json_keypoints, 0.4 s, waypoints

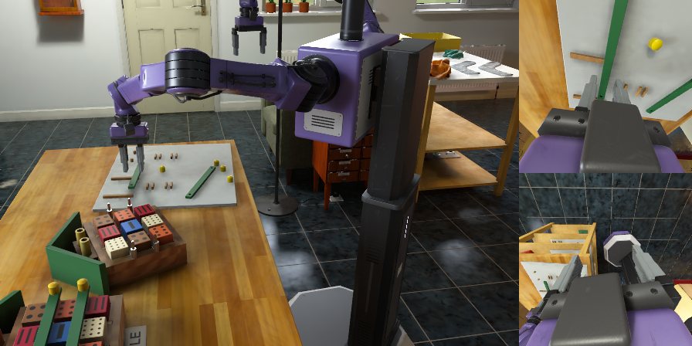R 529 -244 278, 0 0 -100, -62 -79 0, 94. L 509 399 60, -4 5 -100, -80 -59 0, 32. Base. Camera -406 1239 596, 47 -78 -42, -86 -52 0
{"right": {"points": [529.2, -244.6, 397.9, 564.4, -199.6, 277.9, 493.9, -289.2, 277.8]}, "left": {"points": [514.2, 392.5, 179.6, 488.6, 383.7, 59.9, 530.0, 414.4, 59.9]}, "base": [0.0, 0.0, 0.000]}

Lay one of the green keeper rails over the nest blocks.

{"right": {"points": [529.1, -244.7, 397.9, 564.2, -199.7, 277.9, 493.8, -289.3, 277.8]}, "left": {"points": [514.0, 392.6, 152.0, 488.7, 383.9, 32.2, 530.2, 414.5, 32.3]}}
